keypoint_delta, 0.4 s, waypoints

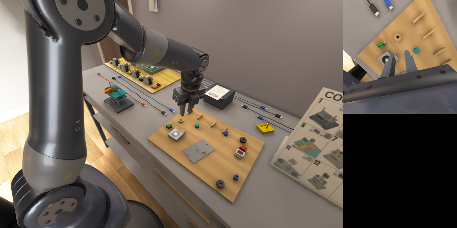R 59 421 483, -5 99 9, 89 1 45, 25. Base. Camera 522, 0 67 74, 100 0 0

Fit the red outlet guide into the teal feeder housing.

R625523437508500480501501491 B500500500
